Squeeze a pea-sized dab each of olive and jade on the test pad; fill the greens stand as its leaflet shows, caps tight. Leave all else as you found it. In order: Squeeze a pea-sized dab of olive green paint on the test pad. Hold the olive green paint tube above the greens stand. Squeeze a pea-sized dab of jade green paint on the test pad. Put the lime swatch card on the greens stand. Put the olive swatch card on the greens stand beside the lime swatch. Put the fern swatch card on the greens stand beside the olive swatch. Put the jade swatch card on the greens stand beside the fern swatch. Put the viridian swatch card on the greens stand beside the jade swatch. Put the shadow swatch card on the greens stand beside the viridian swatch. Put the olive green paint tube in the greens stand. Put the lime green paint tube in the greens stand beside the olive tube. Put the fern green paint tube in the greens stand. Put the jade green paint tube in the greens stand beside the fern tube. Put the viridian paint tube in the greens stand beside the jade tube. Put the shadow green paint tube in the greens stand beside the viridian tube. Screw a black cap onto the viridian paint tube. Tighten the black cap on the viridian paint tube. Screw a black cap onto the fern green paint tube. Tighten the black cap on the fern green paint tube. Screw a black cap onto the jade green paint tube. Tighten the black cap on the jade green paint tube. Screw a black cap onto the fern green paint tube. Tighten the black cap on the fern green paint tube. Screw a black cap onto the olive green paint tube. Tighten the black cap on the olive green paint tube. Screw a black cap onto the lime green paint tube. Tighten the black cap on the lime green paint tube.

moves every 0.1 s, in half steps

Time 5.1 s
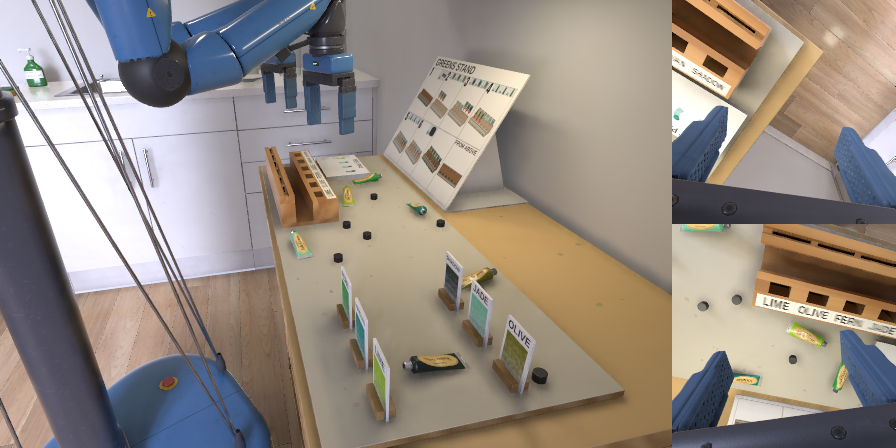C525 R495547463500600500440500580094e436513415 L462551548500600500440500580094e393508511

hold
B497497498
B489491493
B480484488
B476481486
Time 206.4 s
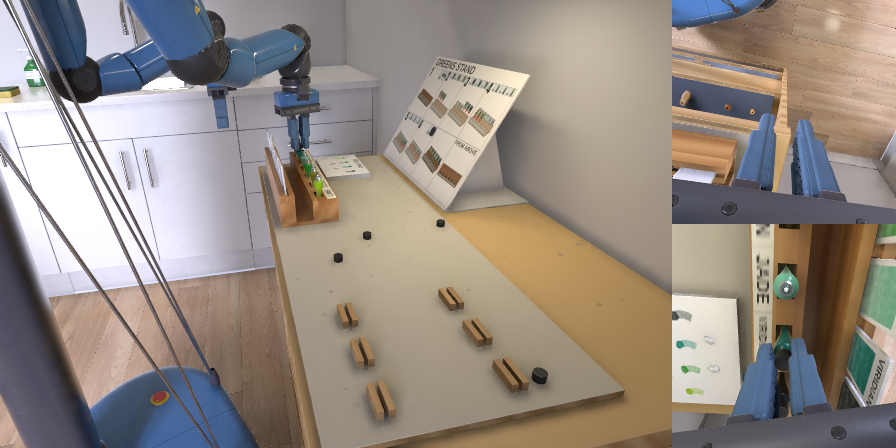C525 R476570513500600500406500466015e444510439 L424562540501600499478501597019e368523487

R497504500500620500500
R499504501501618501500
R499504501501618501500
R499504501501620501500
R499504501501620501500
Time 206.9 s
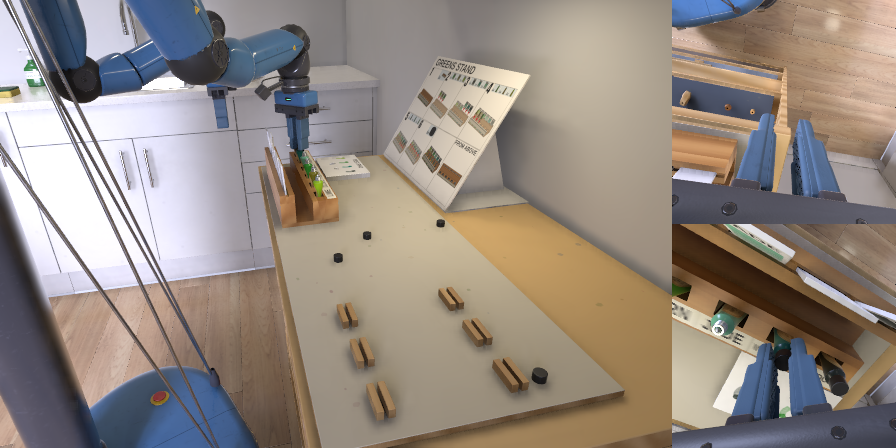C525 R475570513501600500428500570015e444510439 L424562540501600499478501597019e368523487

R499504501501620501500
R499504501499618501500
R501504501499618501500
R501504501501620501500
R500504500503620500500
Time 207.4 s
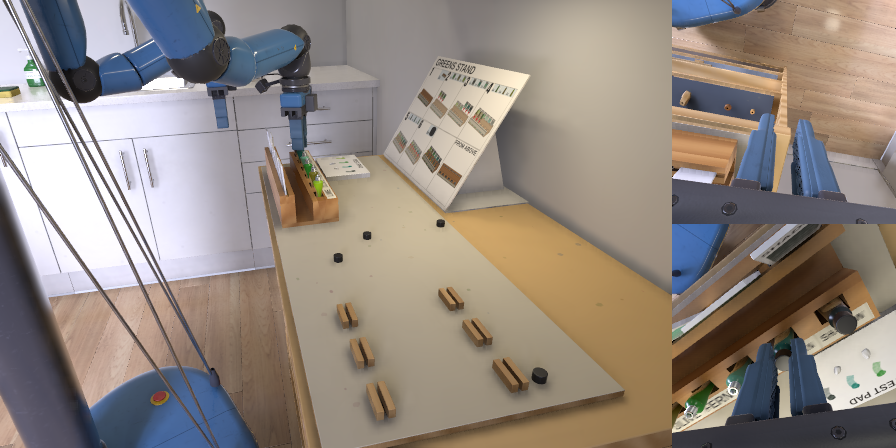C525 R475570513500600500531500595015e444509440 L424562540501600499478501597019e368523487

R500504500500618500500
R500504500500618500500
R500504500500620500500
R500504500500616500500
R501504499500594500500
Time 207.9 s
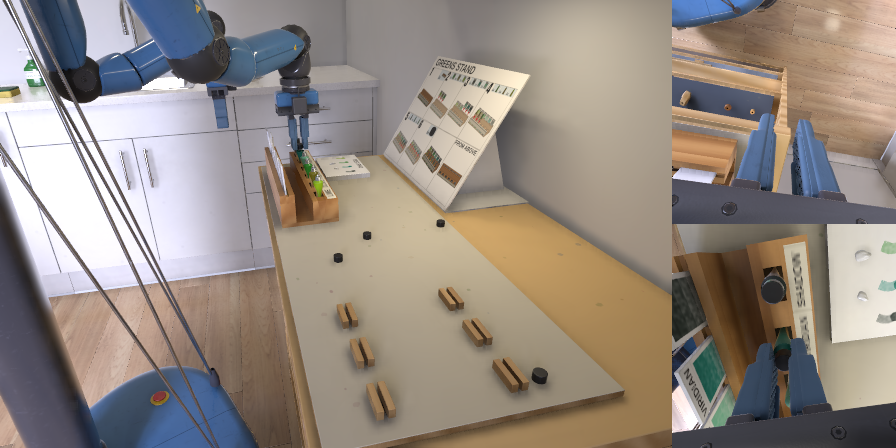C525 R475570513500600500599500515015e444509440 L424562540501600499478501597019e368523487

R501504499500568500514
R500502500500538500507
hold
R500502500
hold
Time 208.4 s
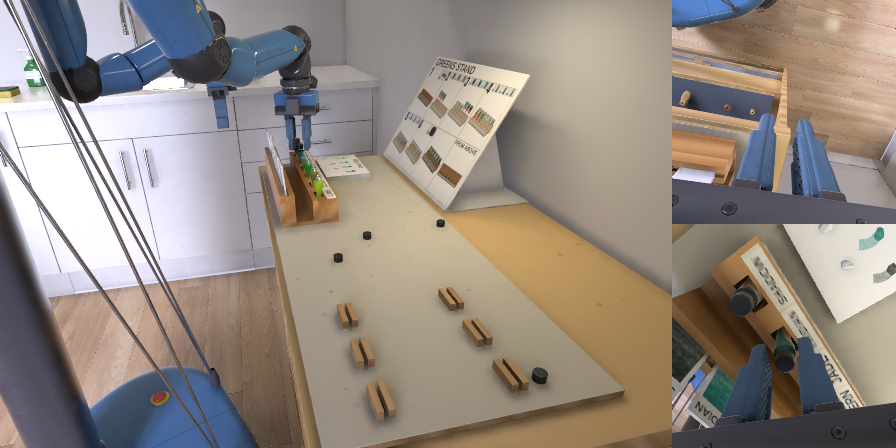C525 R476571514500600500598500483022e444509440 L424562540501600499478501597019e368523487

hold
R500498500500496500500
R500498500500476500500
R500500500500450500500
R499500499500418500500
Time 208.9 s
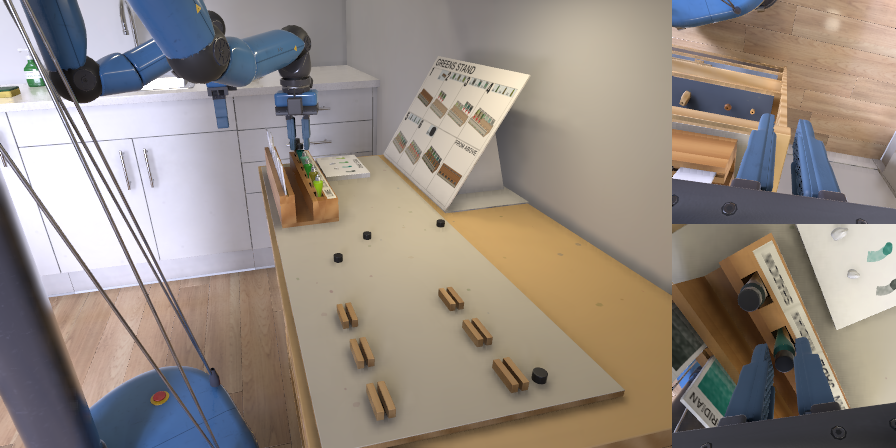C525 R476571514500600500600500496022e444509440 L424562540501600499478501597019e368523487

R499498499500394500500
R500498500500384500500
R500498500500382500500
R499498499500382500500
R499498499500382500500
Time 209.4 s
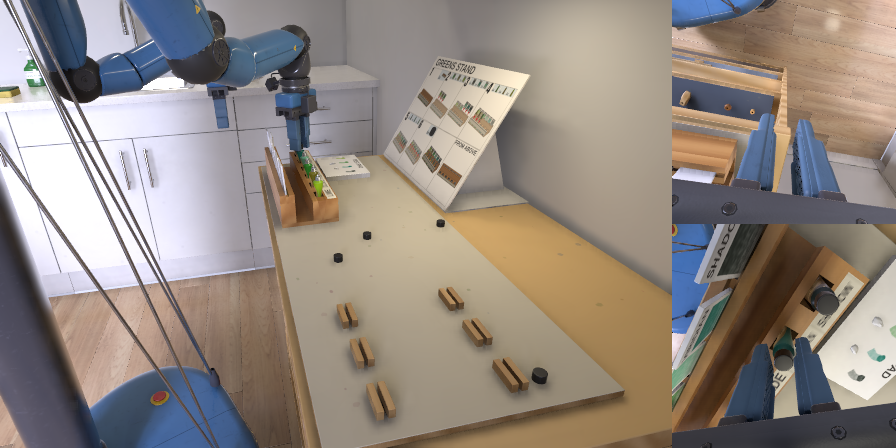C525 R475571513500600500547500588022e444509440 L424562540501600499478501597019e368523487

R499500499500382500500
R499500499499382501500
R500498500499384501500
R500498500500384500500
R500498500500382500500
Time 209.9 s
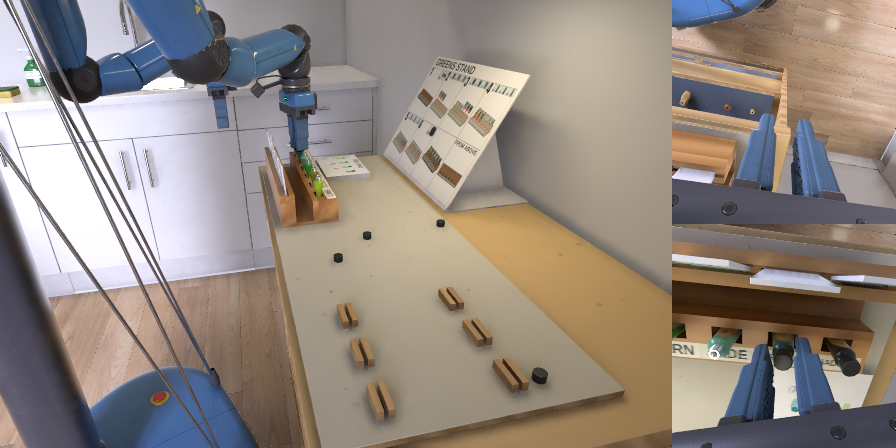C525 R475570513500600500441500581022e444509439 L424562540501600499478501597019e368523487

R500498497500382500500
R501498499500382500500
R501500499500382500500
R500498500500382500500
R500498500500382500500
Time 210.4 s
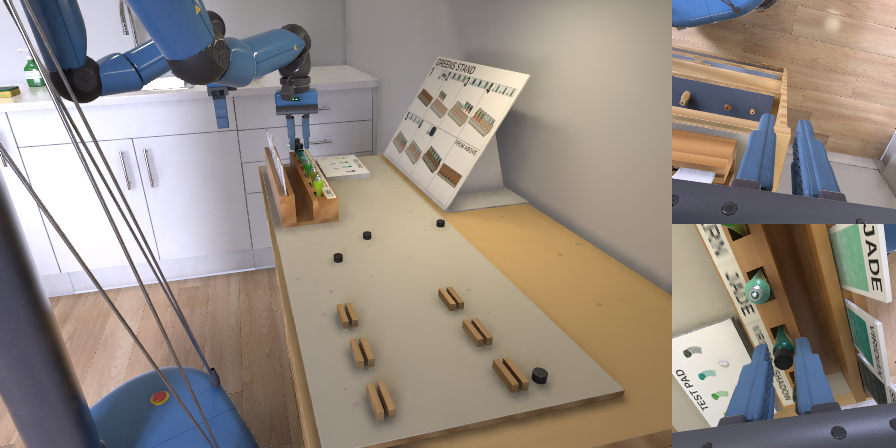C525 R475570513500600500400500494022e444510439 L424562540501600499478501597019e368523487

R500500500500382500500
R500500500500382500500
R501498501500382500500
R501498501500388500500
R501498499500410500500
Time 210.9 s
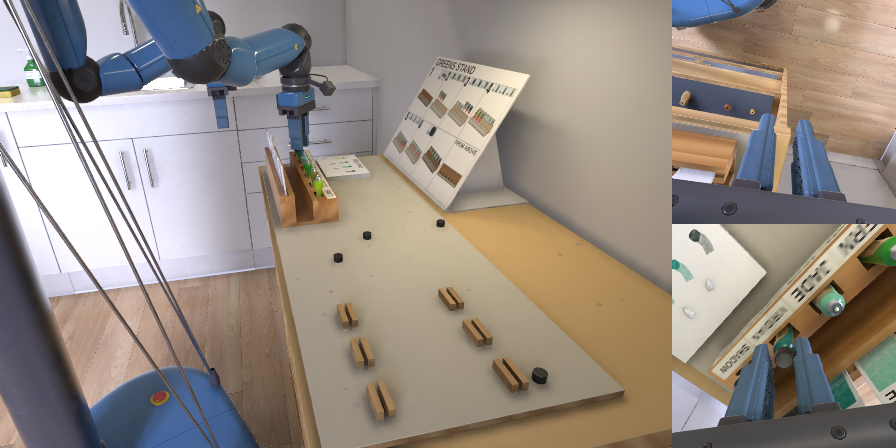C525 R476570513500600500471500404022e444509440 L424562540501600499478501597019e368523487

R500498500500438500478
R500500500501468499500
hold
R499500499500500500500
R500500500500506500500
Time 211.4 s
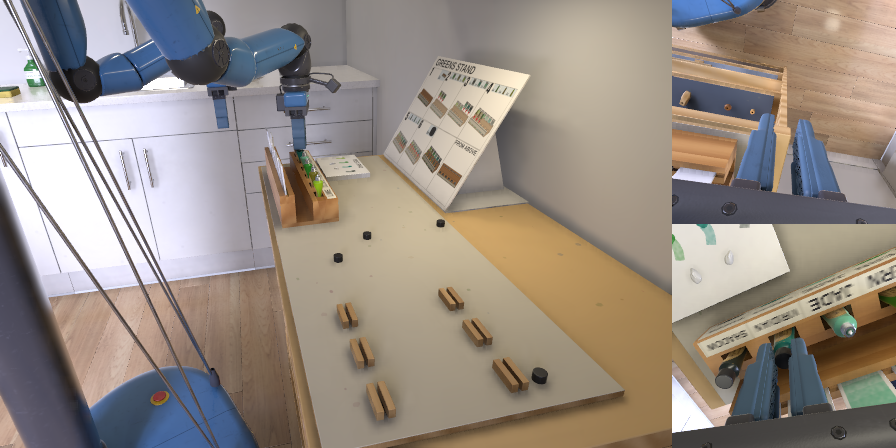C525 R476570513500600500500500400015e444510439 L424562540501600499478501597019e368523487

R500500500500526500500
R499500499500550500500
R499500499500582500500
R499500499500606500500
R499500499500616500500
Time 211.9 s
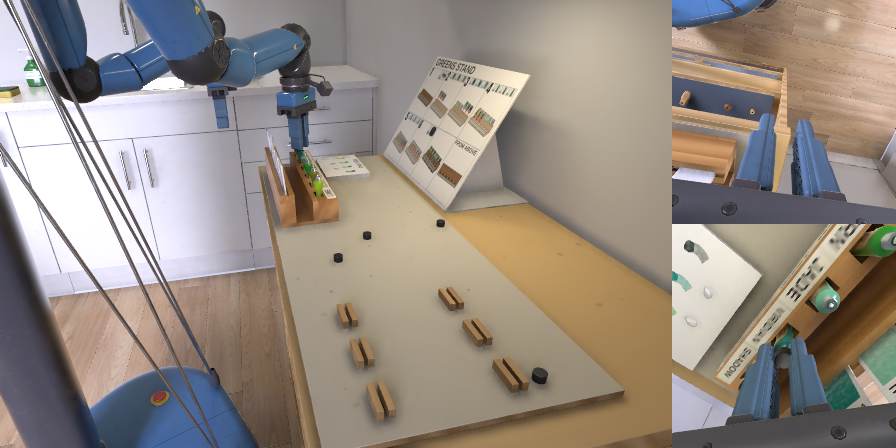C525 R476570513501600500444501417015e444510439 L424562540501600499478501597019e368523487

R499500499501616501500
R499500499501618501500
R497500500500618503500
R499500501499618501500
R499500501500618500500
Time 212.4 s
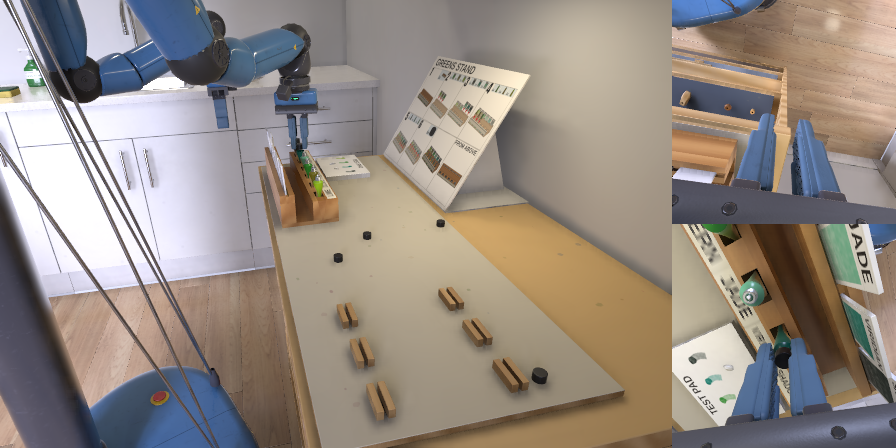C525 R475570513500600500401500513015e444510439 L425562540501600499478501597019e368523487

R499500501500618500500
R499500501501618501500
R499500501501618501500
R500500500500618500500
R500500500500616500500
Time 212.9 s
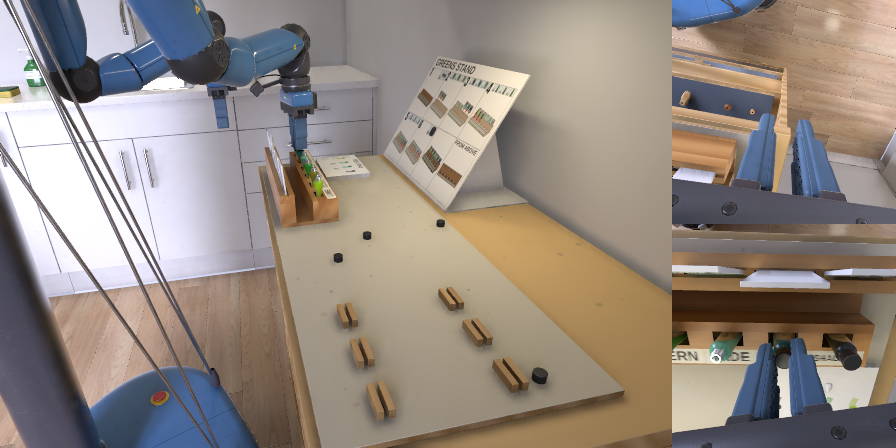C525 R475570513500600500469500595015e444509440 L424562540501600499478501597019e368523487

R499500501500618500500
R500500500500618500500
R500500500500618500500
R501500501501618501500
R501500501500618500500
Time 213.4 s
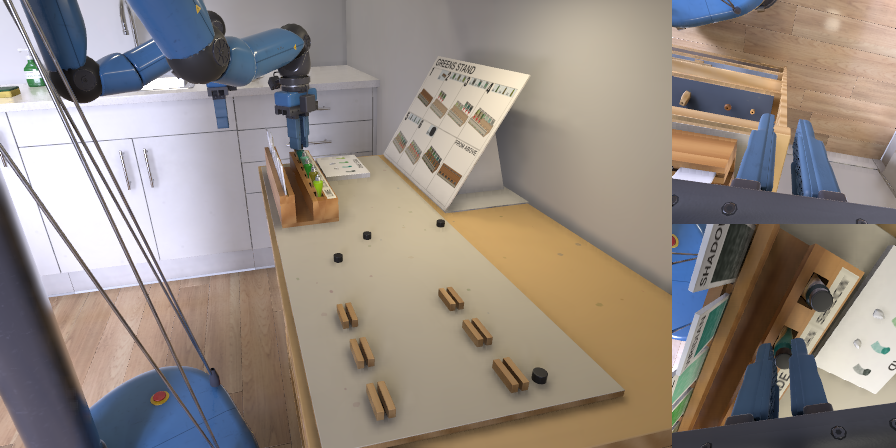C525 R475570514500600500571500570016e444509440 L424562540501600499478501597019e368523487

R501500499500618500500
R501500499501614499500
R501500499500592500500
R500500500500562500500
R500500500500532500500
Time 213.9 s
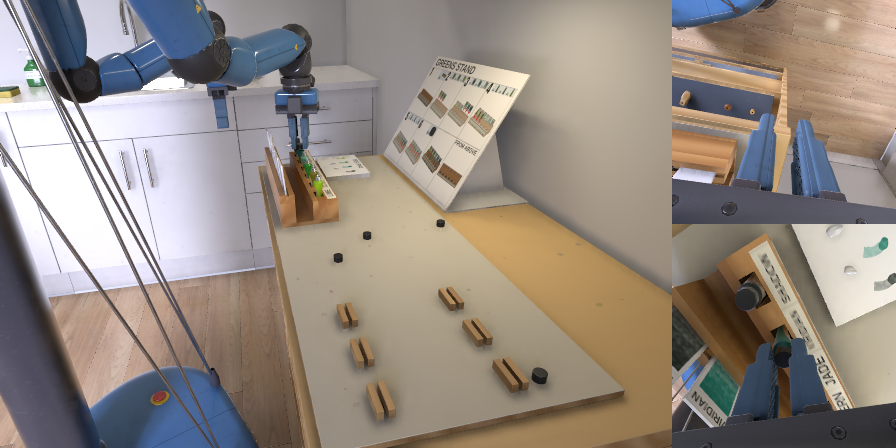C525 R476570513500600500599500487015e444509440 L424562540501600499478501597019e368523487

hold
R500500500500502500500
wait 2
R500500500500500500514
R500500500500500500510
hold
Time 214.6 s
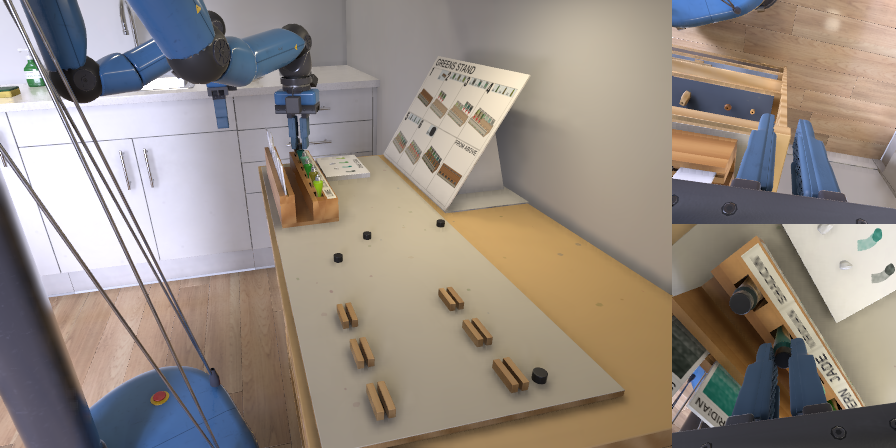C525 R476570513500600500599500483018e444509440 L424562540501600499478501597019e368523487

hold
hold
hold
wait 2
R499492499
R500484497500498500500
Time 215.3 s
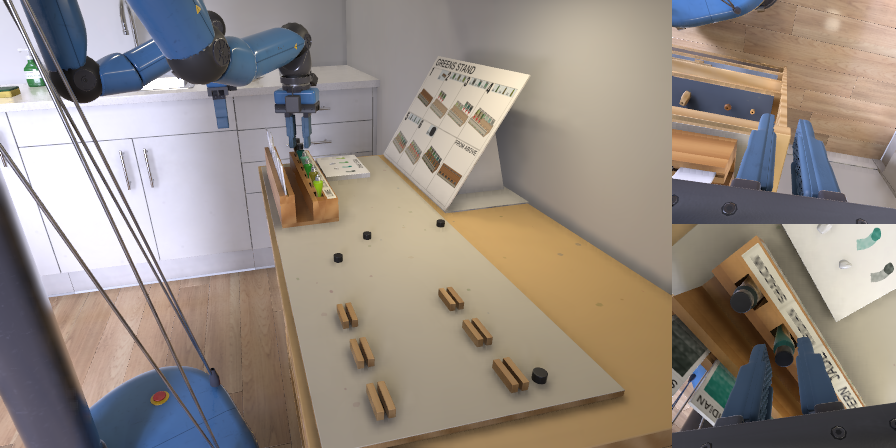C525 R476569513500600500599500483025e444509440 L424562540501600499478501597019e368523487

R510472490500486500500
R523464478500468500500
R539462462500446500500
R553466445500428500500
R564476434500414500500
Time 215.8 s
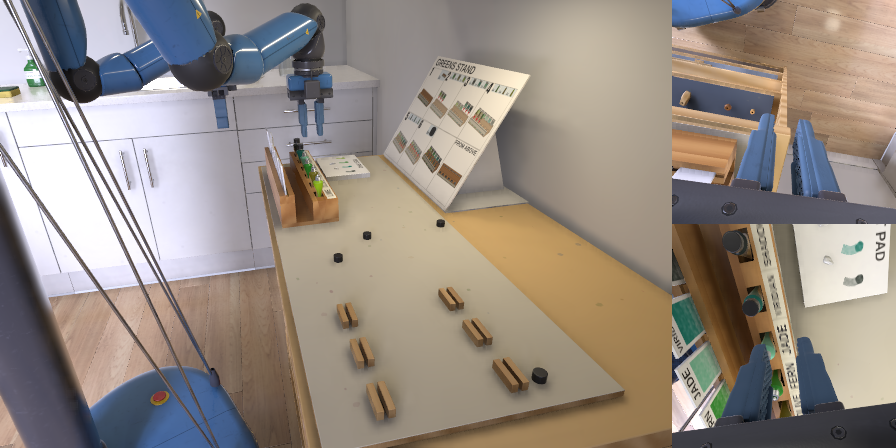C525 R486560504500600501596500529025e447511435 L424562540501600499478501597019e368523487

R570486429499406499500
R574502425499402499500
R574516425499402499500
R574526425497404500500
R574528427500406500500
